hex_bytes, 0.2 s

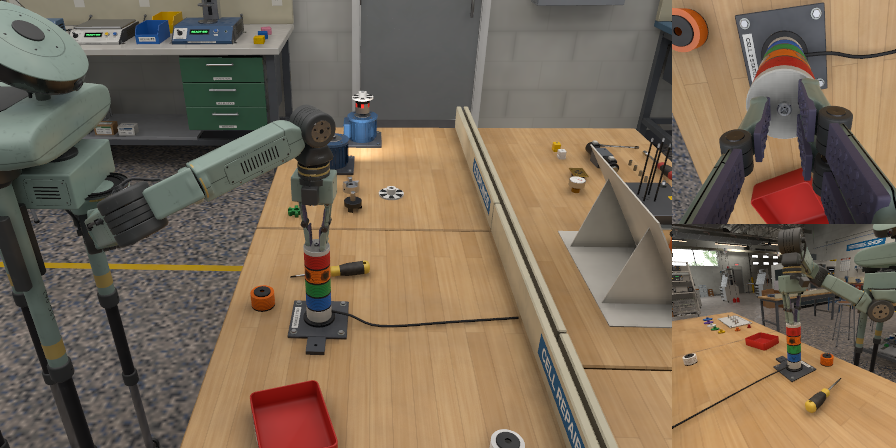R -52 628 1059, 0 100 0, 98 0 -19, 19. Base. Camera 848, -1 49 87, 100 2 0

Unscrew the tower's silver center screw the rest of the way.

800800800800802D3FD72800800800
